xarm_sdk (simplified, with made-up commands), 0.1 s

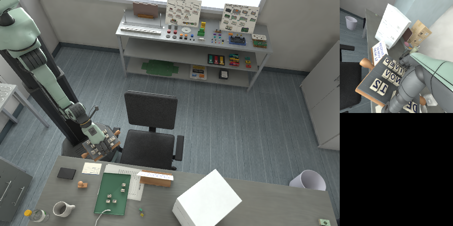R 543 41 333, 0 0 -100, 100 -1 0, 115, tips 20 -20 144, 28 131 145, 6 131 147, -16 131 144. Base. Camera 1176 -62 1500, -37 40 -84, 68 73 5
arm.set_servo_cartesian([542.5, 40.6, 333.1, -179.9, 0.3, 89.5])
arm.set_gripper_position(850)
arm.move_thumb(19.6, -20.4, 143.6)
arm.move_index(28.0, 131.5, 145.5)
arm.move_middle(5.6, 131.1, 147.4)
arm.move_ring(-15.8, 131.1, 143.5)
base.move(0.0, 0.0, 0.0)

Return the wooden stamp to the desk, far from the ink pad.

arm.set_servo_cartesian([541.8, 40.6, 336.8, -180.0, 0.4, 89.5])
arm.move_thumb(16.5, 1.4, 147.7)
arm.move_index(27.5, 112.3, 150.4)
arm.move_middle(6.2, 119.8, 148.9)
arm.move_ring(-14.9, 124.6, 145.3)
base.move(-3.8, -0.1, 3.4)
